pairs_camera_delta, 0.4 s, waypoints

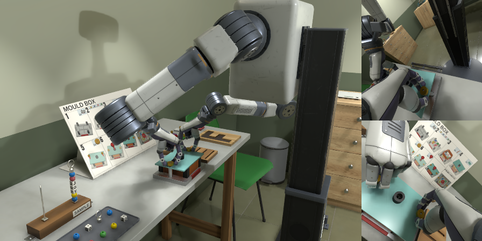R 33 112 1309, -1 95 30, -92 -13 37, 22, tips 14 27 124, 24 61 124, 8 69 126, -10 43 56, -22 42 51. L -43 153 1180, 0 96 30, -94 10 -34, 24, tips 15 -29 124, 23 -71 125, 5 -65 126, -10 -43 56, -22 -41 51. Base. Camera 574, 1 -95 -30

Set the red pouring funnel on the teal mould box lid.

R: position x=+0 y=+0 z=+0 grip=+8 thumb thumb_x=+1 thumb_y=-3 thumb_z=+1 index index_x=-1 index_y=+9 index_z=+1 middle middle_x=-1 middle_y=+1 middle_z=-1 ring ring_x=+0 ring_y=-2 ring_z=+7 little little_x=+0 little_y=-2 little_z=+5 | L: position x=+1 y=+0 z=-1 rotation rx=+0.0 ry=+0.1 rz=+0.0 grip=+7 thumb thumb_x=+1 thumb_y=+5 thumb_z=+0 index index_x=+0 index_y=+1 index_z=+0 middle middle_x=+1 middle_y=-6 middle_z=-1 ring ring_x=+0 ring_y=+3 ring_z=+8 little little_x=+0 little_y=+1 little_z=+5 | base forward=+0 left=+0 turn_left=+0.0
